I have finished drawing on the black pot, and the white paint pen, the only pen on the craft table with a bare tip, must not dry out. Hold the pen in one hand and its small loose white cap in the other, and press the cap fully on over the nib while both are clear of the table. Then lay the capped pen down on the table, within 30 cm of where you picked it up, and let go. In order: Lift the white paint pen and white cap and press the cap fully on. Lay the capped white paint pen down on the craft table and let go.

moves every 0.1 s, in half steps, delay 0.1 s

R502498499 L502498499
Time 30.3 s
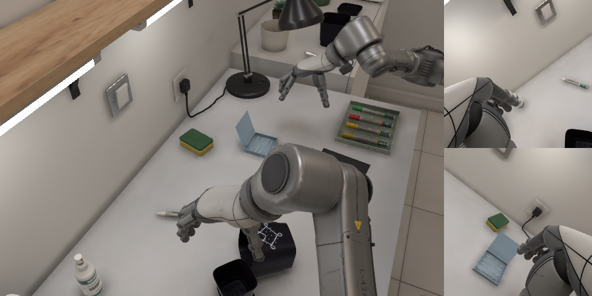C541 R554661482500600500410500544104t509490633i525612635m507613635r489613631e645654509 L498637352500600500590500456104t509510633i525388635m506387635r489387631e540631266

Re505482506
Re519454518
Re526430523
Re524428520
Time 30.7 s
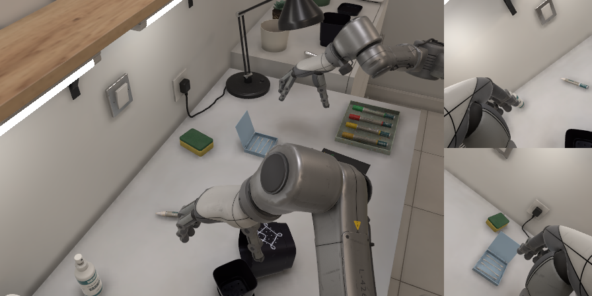C541 R554661482500600500410500544104t509490633i525612635m507613635r489613631e647649511 L497637352501600500590500456104t509510633i525388635m506387635r489387631e540631266

Re523430516
hold
hold
hold
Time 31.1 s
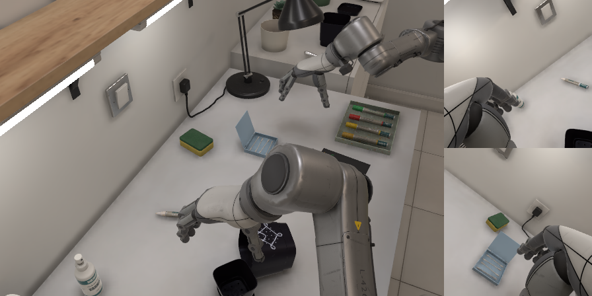C541 R554661482500600500410500544104t509490633i525612635m507613635r489613631e651636514 L498637352500600500590500456104t509510633i525388635m506387635r489387631e540632266

hold
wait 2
Lr500509501
Lr499540495
Li501500500r500565467
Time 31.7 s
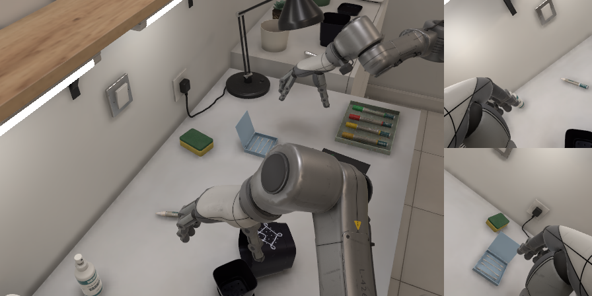C541 R554661482500600500410500544104t509490633i525612635m507613635r489613631e652636514 L498637352500600500590500456104t509510633i525388635m506387635r489387631e540632266

Lr500553446
Lr502524453
Lr501504477
Lr501501493
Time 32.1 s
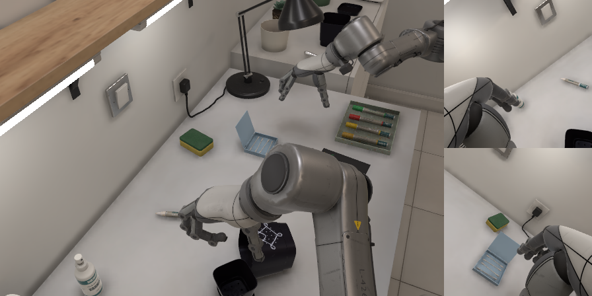C541 R554661482500600500410500544104t509490633i525612635m507613635r489613631e652636514 L498637352500600500590500456104t509510633i526388635m506387635r489457581e540632266

Lr500500495
hold
Rr500491501
Rr499460495
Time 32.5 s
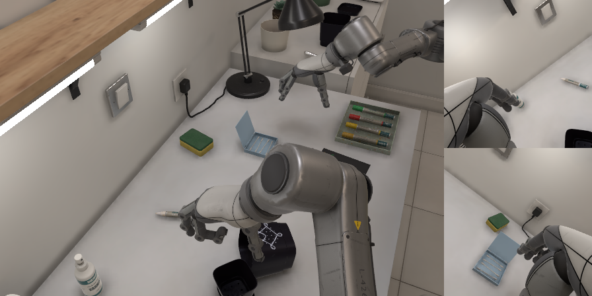C541 R554661482500600500410500544104t509490633i525612635m507613635r489613631e652636514 L498637352500600500590500456104t509510633i526388635m506387635r489457572e540631266

Ri501500500r500435467
Rr500447446
Rr502476453
Rr501496477
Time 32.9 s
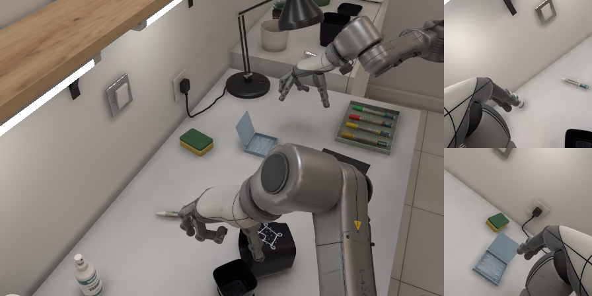C541 R554661482500600500410500544104t509490633i525612635m507613635r487554610e652636514 L498637352500600500590500456104t509510633i526388635m506387635r489457571e540631266

Rr501499493
Rr500500495
R503500497500494500500t501505501i500496501m500497500 L501500506500506500500t501495501i500504501m500503500
R507500490500482500500t501509501i500493501m500493500r500501498 L497504517499518503500t501491501i500508501m500507500
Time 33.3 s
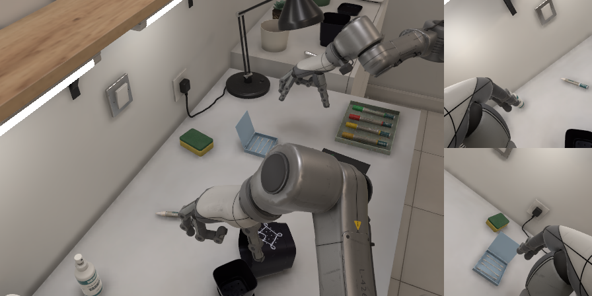C541 R554661482500600500410500544104t509490633i526612635m507613635r489543573e652636514 L498637352500600500590500456104t509510633i526388635m506387635r489457571e540632266

R510502482500472500500t502511500i500490500m500490500 L490510531499528503500t502489500i500510500m500510500
R512504473500468500500t502510500i500490499m500490500 L481518546499534503500t502490500i500510499m500511500
R516506467500466500500t502509500i500491499m500490500e517496503 L475524557499536503500t502491500i500509500m500510500
R519506463498466501500t502509500i500491500m500490500 L474526564500536504500t502491500i500509500m500510500
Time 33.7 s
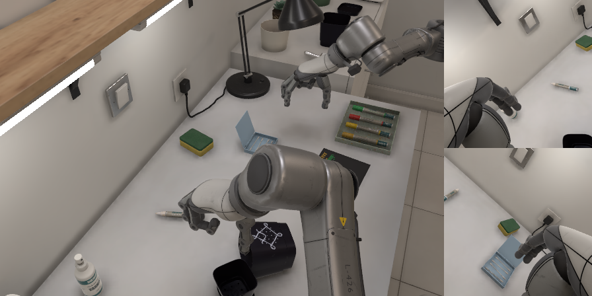C541 R555662479500600501404500527082t511502634i526600636m506602635r489543571e654636515 L495639358499600499580500441083t511498634i526400635m506398635r489457571e537634270

R520508461498466501500t502510500i500490500m500489500 L474528569500536504500t502490500i500510500m500510500
R521510458498466501500t502511500i500490500m500489500 L471532572500536504500t502489500i500510500m500511500
R520510456498466501500t502510500i500490500m500489500 L470536575500536504500t502490500i500511500m500511500
R519512454500466500500t502509500i500490500m500489500 L468538576500536504500t502491500i500511500m500511500
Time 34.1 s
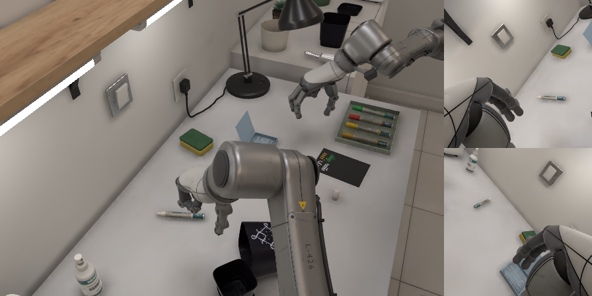C541 R559664470500600500400500502057t513515634i526587635m506588635r489544571e658636516 L488646372497600498562500421057t513485634i526413636m506412635r489457571e533639281

R519512454500466500500t500499500i500499500m500499500 L469540578500536504500t500499500i500502500m500502500
R521514453497466499500t500510498i499495499m500495498r500500499 L467544578500536504500t501484497i499508498m500508498r500499498
R521516453497466499500t500499500i500499500m500498500r500499500 L467548578500534504500t500501500i500503500m500503500r500499500
R523520453500466500500t500502500i500496500m500496500r500500501 L468550580502534505500t500499500m500503500r500500501
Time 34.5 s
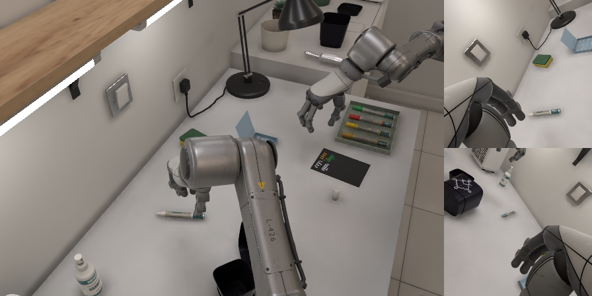C541 R563667461500600500403500476042t514522634i525580635m506580635r489544571e659637516 L481655389495600498538500408039t514476634i525422635m506421635r489457571e529642297

R522522451500466500500t500503500m500499500r500501500 L467554578501534506500t500494500i500503500m500503500r500500501
R522522451498466501500t502523495i499490498m500491497r500501498 L468558576500534504500t502476494i499511498m500510497r500500497
R522526451497466499500t500500501i500499500m500499500r500500499 L468564571500532504500t500501500i500499500m500500501r501500500
R522532451499466498500t499503500i500497500m500498500 L471568568500530504500t498510502r500500501
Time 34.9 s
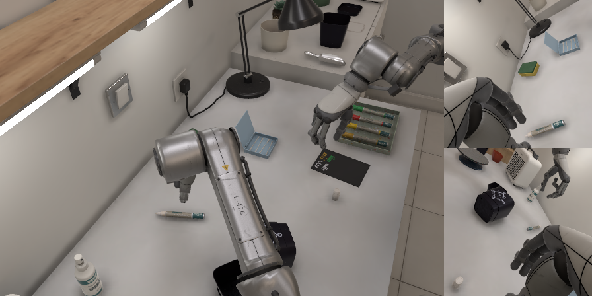C541 R567671452500600501411500455034t515527633i525576635m506576634r489544571e658640515 L474665404492600499516500401027t515470633i525427635m506426635r489456571e527644315

R520540452500466500500t498490502i501504501m500503502r500499501 L476568559500528504500
R519544454498466501500r500500501 L482566548500522504500
R517548460500474500500 L487562534502514504500
R513548470500484500500 L490558522
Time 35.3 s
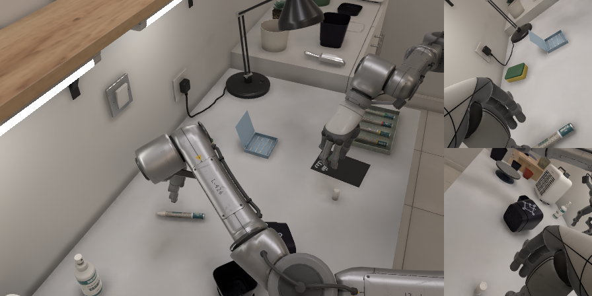C541 R571681441500600500427500432031t515528634i526575635m506575635r489543571e656645514 L467682419491600500493500400034t515474634i525424635m506425636r489456571e529644334

R509544481500490500500 L494552511501502502500
R506538489 L498542505
R504526494 L501526502
R503510497 L504512498
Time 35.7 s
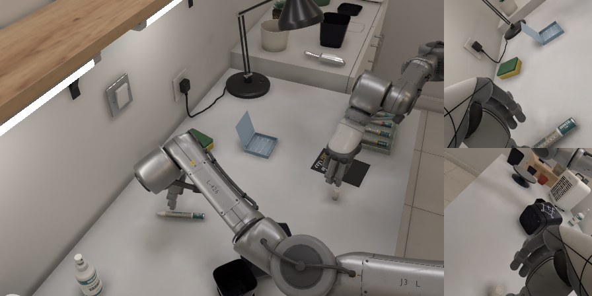C541 R573691436500600500433500425033t515526634i526576635m506575635r489544571e655652512 L465694423490600501489500401034t514474634i525424635m506425636r489456571e532646342

R501500497
L503496497
hold
hold
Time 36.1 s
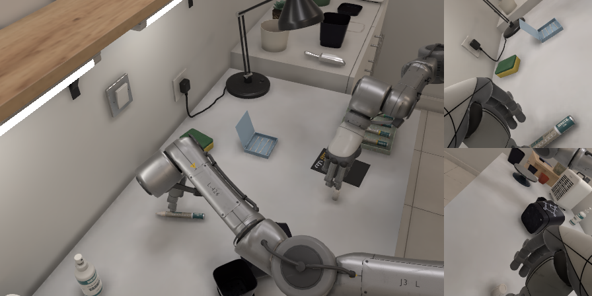C541 R573692436500600500433500426033t515526634i526576635m506575635r489544571e655653512 L465695423490599501489500401034t514474634i525424635m506425636r489456571e532647342

hold
R503496497 L505496496
L506494495
hold
L503498497
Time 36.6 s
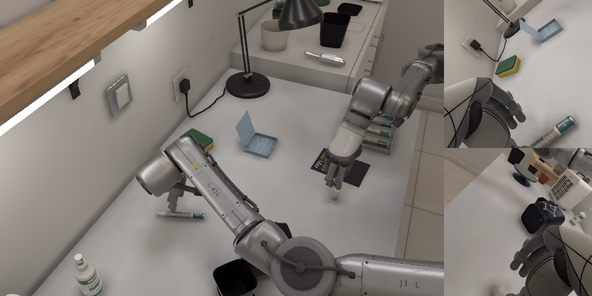C541 R574692436500600500433500426033t515526634i526576635m506575635r489544571e655653512 L465695423490599501490500401034t514474634i525424635m506425636r489456571e532647342

hold
R499500498t500501500m500499500 Lt500498500m500502499
R498516496t500502500 L503516497t500497500i500501500
R498538496t501507499i499497500m500497499r500500499 L500538496t501492499i500503500m500504499r500500499
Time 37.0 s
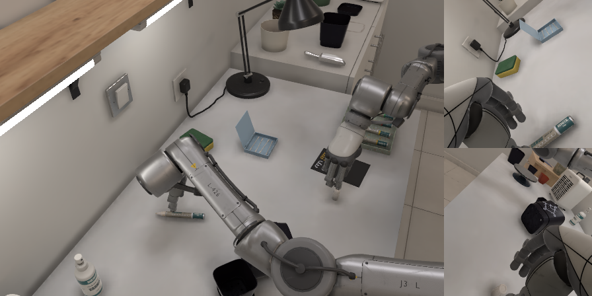C541 R573692436500600500433500426033t515526634i526576635m506575635r489544571e655653512 L465695423490599501490500401034t515474634i525424635m506425636r489456571e532647342

R498550496t500501500i500498500m500499500r500499500 L498552496t500499500i500502500m501500500r500501500
R498546496t500504500m500498500r500500499 L499548498
R498538496t499497500m500501500r500500501 L503538497r500500501
R501528497t500498500 L505526498t500502500
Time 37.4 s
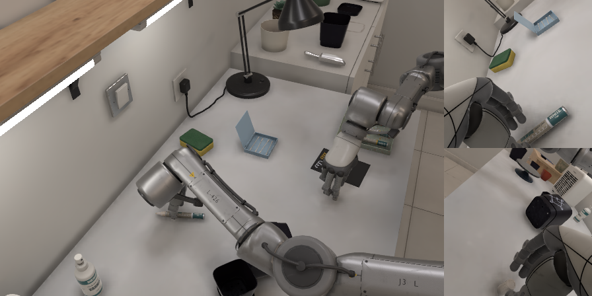C541 R573700436500600500433500426027t515530634i525574635m506573635r489543571e656659510 L465703423490599501489500401027t515470634i525427635m507427635r489457571e533650345

R501514497 L503514497
hold
hold
Lt500499500
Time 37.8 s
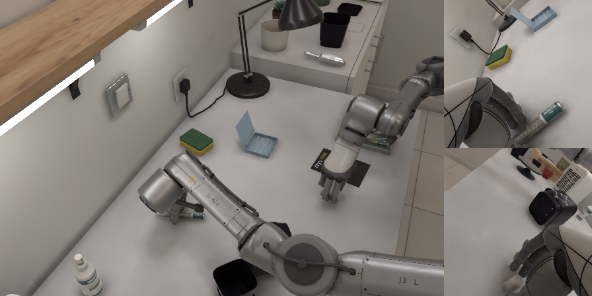C541 R573705435500600500433500426029t515528634i526574635m506574635r489543572e657662509 L465708423490599501490500401030t515472634i526427635m507426635r489457572e534651346

Rt500503500i500496500m500496500 Lt501496500i500503500m499504500
Rt501504500 Lt501495500i500504500
Ri500496500m500496500 Lt501496500m500504500
Rt500503500i500496500m500496500 Lt501496500i500505500m500504500
Ri500496500m500496500 Lt501497500m500504500
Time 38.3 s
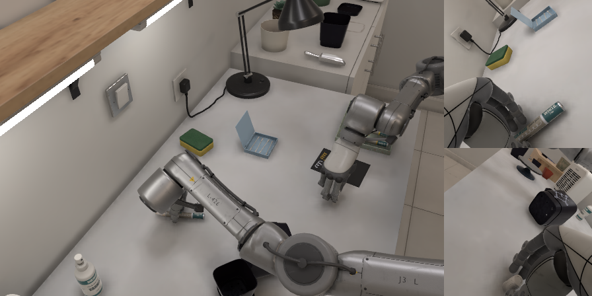C541 R573705435500600500433500426022t515532634i526570635m506570635r489543572e657662509 L465708423490599502490501401023t516468634i526429635m507430635r489457572e534651346

Rt500503500i500496500m500496500 Lt501497500i500505500m500504500
Ri500496500m500496500 Lt501497500i500505500m500504500
Rt500503500i500496500m500496500 Lt501497500i500505500m500504500
Rt500503500i500495500m500496500 Lt500501500i500506500m500499500
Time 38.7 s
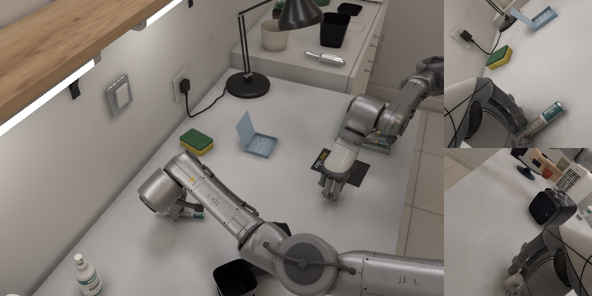C541 R573705435500600500433500426014t516535634i526565635m506565635r489543572e657662509 L465708423490599502490501401015t516464634i526433636m507435635r489457572e534651346

Rt500499500i499500500m500496500 Li500506500m500499500
R502500499m500496500 L504504494t500498499i499502499m500502499
Rt501506499i499496499m500499499r500500499 Lt501489497i499504498m500506498r500500498
Rt501513497i499493498m500498498r500500497 Lt502482495i498506497m500508497r500500497
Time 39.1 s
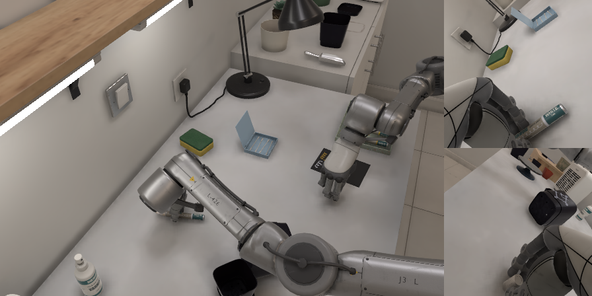C541 R573705436500600500433500426012t516534634i525563636m506561635r489543572e657662509 L465708423490599502490501401014t516466634i526437636m507435635r489457572e534651346

R499498498t501513497 L504502494t502480494i498509497m499508497r500500497
R499480498t501513496i499493498m500495498r500500497 L505486496t502482494r500500497
R497458497t501512496r500500497 L506466495t501483494m499509496r500500497
R489434500499502498500t501512496i499492497r500500497 L512440497501502502500t501483494r500500497
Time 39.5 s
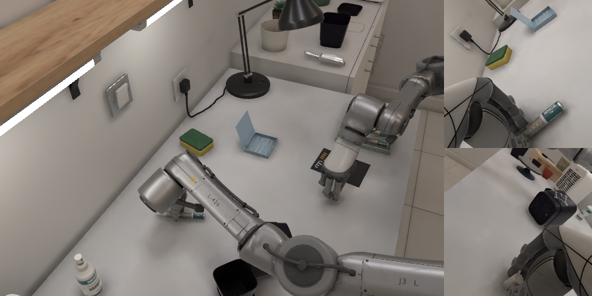C541 R573704436500600500433500426009t516536634i526563636m507561635r489543569e656661510 L465708423490599501490500401010t516462634i525436636m506437635r489456568e534652345

R481418502498504495500t501512496r500500497 L522424495t501483494r500499497e484484464
R467408504492506488500t501513496i498491497r500501497 L537416494502506505500t501483494r500499497
R452404506490510483500t501514495m500494497r500501497 L550416495505512511500t501483494r500499497
R438406508486514480500t501516495i498490497m499493497r500501497 L566420495507516516500t501483494r500499497
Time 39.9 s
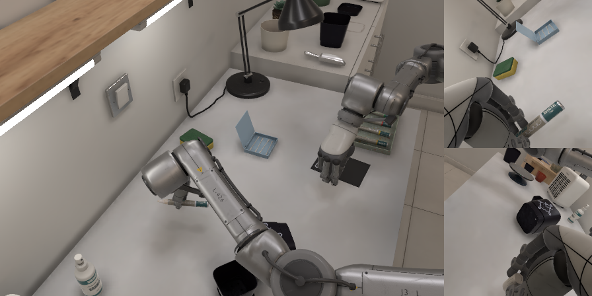C541 R568688436504600498431501427009t516537634i526562635m507561635r489544565e650651511 L469693423487599502487500401010t516462634i525436636m506437635r489456564e531650335

R430410510485516476500t502517494i498490496 L578428493508518518500t501483494
R422418511484518474500t502517495r500501498 L587440494509522520500t501483494r500499498
R417426511483518472500t502517494i497489496 L592448494510524522500t501483494r500499499
R415436512483518472500t501514495i497489496m501496498r500502499 L596458494510524522500t500483494
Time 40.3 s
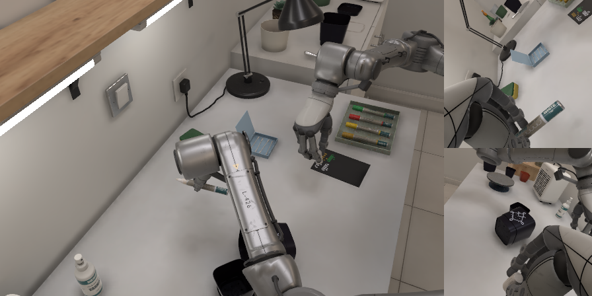C541 R554669438520597486424506435007t516538634i527562636m506559634r489545561e634640508 L484677422473596510474503403010t516462634i525436636m506437635r489454561e529653321

R415442512483518472500t501516495i497488496 L595466492510524522500t500483494
R415450512483520472500t501516495 L594472495510524522500t500483494
R417458511485520472500t501516495 L592478496509524525500t500483494
R418466508486520473500t501516494i497487495 L587486494508524523500t500483494
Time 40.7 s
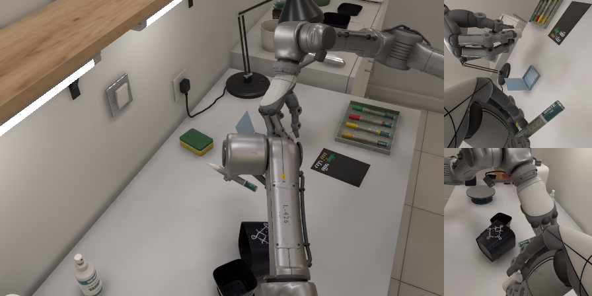C541 R536656440538587469418516445007t517538634i527563636m507560634r489547560e617632499 L503669422459588523457503410010t516462634i525436636m506437635r489454560e530656311

R417470506484520474500t501516494 L581488494510524522500t500483494
R422478502484518474500t501516495 L570492495509522520500t500483494
R429488497486518473500t502515495 L562494496508520518500t500483494
R449502488489514481500t502516495 L549498496506518519500t500483494
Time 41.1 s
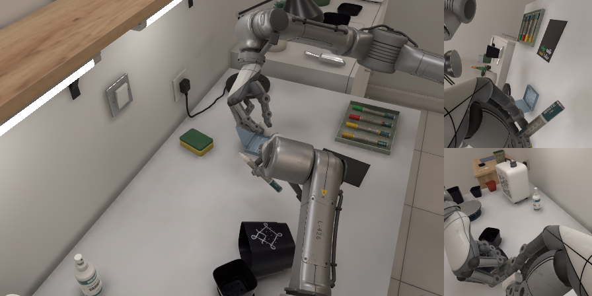C541 R519649441550572453416527453007t517538634i527563636m507560634r489547560e600626483 L520666422449578536443500418010t516462634i525436636m506437635r489454560e532660305

R469516481496508491500t502516494 L536498497506518517500t499483494
R492520482501504497500t502514495i497488495 L523498498505512511500t499483494
R506518484t501512496i497489496m500497498 Lt499483494
R511512491t501510497i497490496m500498499 Lt499483494
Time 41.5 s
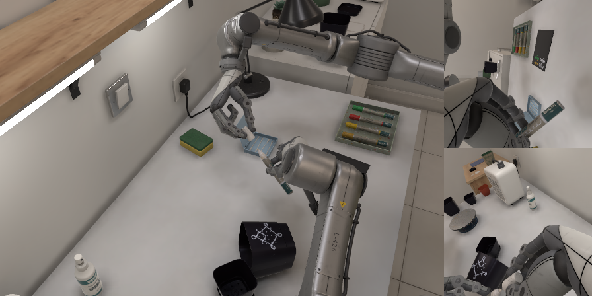C541 R511650437554564446416534457007t516538634i527562636m507560634r489547560e591624472 L527666421445570545434496425010t516462634i525436636m506437635r489454560e533663303

Lt499483494
Rt502511497 Lt499483494i499509497
R504498498 Lt499483494
Lt499483494
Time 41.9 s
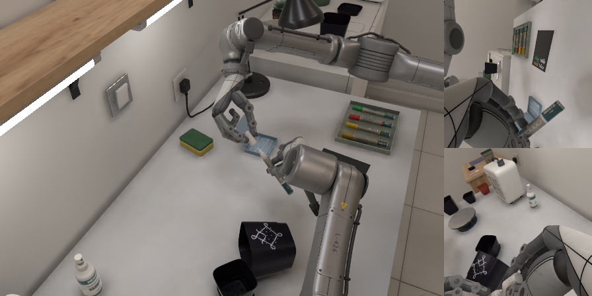C541 R511652436553565446416534457008t516537634i527562635m507560634r489547560e593626474 L527666421445570545434496425010t516462634i525436636m506437635r489454560e534663302

Lt499483494
L503500501t499483494
R507498501 L502500504t498483494
Lt498483494
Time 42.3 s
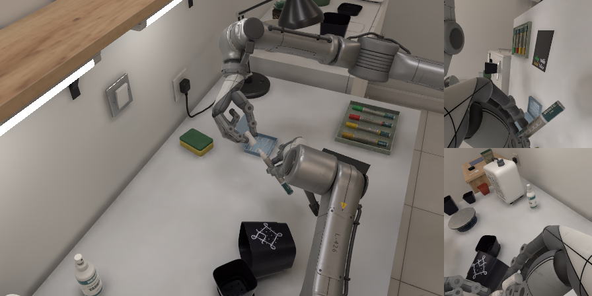C541 R512652436553565446416534457008t516537634i527562635m507560634r489547560e593626474 L527666422445570545434496425010t516462634i526436636m506437635r489454560e534663303

R504498500498500501500 Lt498483494
Lt498483494
Lt498483494
R505500498 Lt498483494
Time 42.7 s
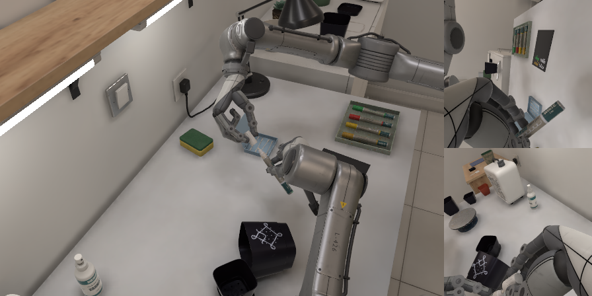C541 R512652436553565445416533457008t516537634i527562635m507560634r489547560e593626475 L527666422445570545434496425010t516462634i526436636m506437635r489454560e534663303

R513508494e506500508 Lt498483494
R518514492e514510516 Lt498483494
R520514491t503513496i497490496 Lt498483494
R517514490t503512496 Lt498483494
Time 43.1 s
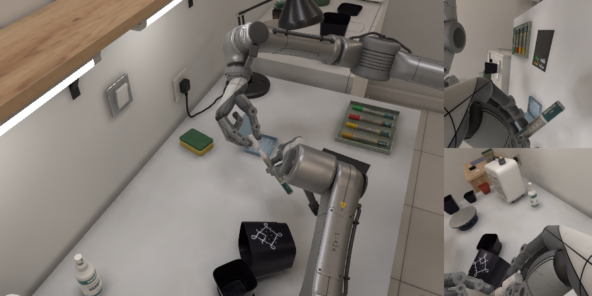C541 R514654434553565445416533457008t516537634i526562635m507560634r489547560e595627477 L527666422445570545434497425010t516462634i526436636m506437635r489454560e534663303

R515510489 Lt498483494
R513508490 Lt498483494
R511508491 Lt498483494
R510506493 Lt497483494
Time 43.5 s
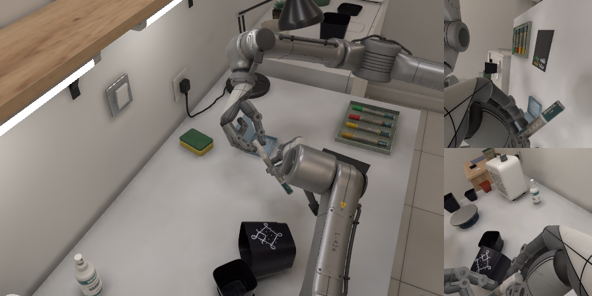C541 R516657433553565445416533457008t516537634i526562635m507560634r489547560e597630480 L527666422445570545434497425010t516462634i526436636m506437635r489454560e534663303

Rt503514496i497489496 Lt497484494m500508497
Rt503516495i497488496m500497499 Lt497484494
Rt504517494i497487495m500496499 Lt497484494
Lt497484495
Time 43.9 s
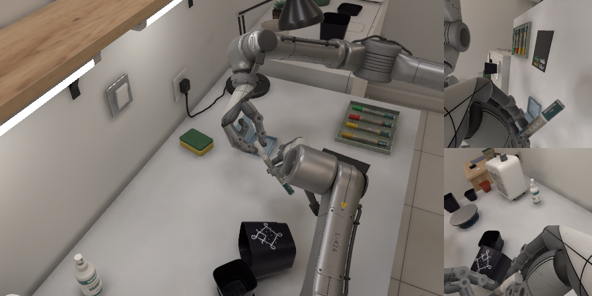C541 R517657432553565445416533457008t516537634i526563636m507560634r489547560e598631481 L527666422445570545434496425010t516462634i526436636m507438635r489454560e534663303

R505500498 Lt497484495
R503498501 Lt497484495
R502496504 Lt497484494
R501498502 Lt497484494
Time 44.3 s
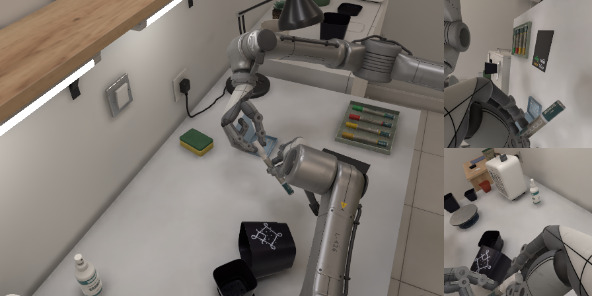C541 R517657433553565445416533457008t516537634i526563636m507560635r489547560e598631481 L527666422445570545434496425010t516462634i526437636m507437635r489454560e534663303

R501500497t503514495m500497498 Lt497484494
R500498496t503510497i498489496m500498499 Lt497484494
Rt503511497 Lt497484494
R503496497t503511497m500499500 Lt497483494
